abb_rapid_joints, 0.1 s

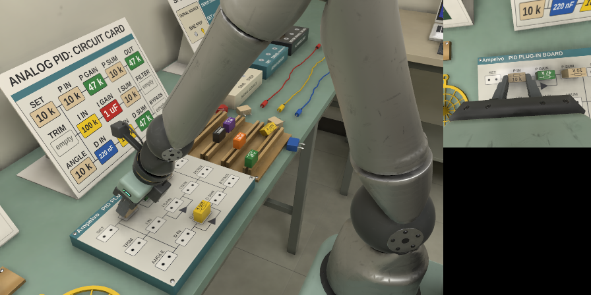R joints -30 15 -20 134 -30 2 41, 495 71 32, 50 0 -86, 0 -100 0, 36. Torso joints 455. Camera 51 510 587, 39 -72 -58, -88 -48 0
MoveAbsJ [-29.7,15.4,-19.7,134.4,-29.6,1.6,41.4], vmax, fine, tool0;
g_MoveTo 35.8;
Set_torso [455.0];

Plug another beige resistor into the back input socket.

MoveAbsJ [-30.5,16.8,-20.8,134.5,-29.5,0.1,41.6], vmax, fine, tool0;
g_MoveTo 0.2;
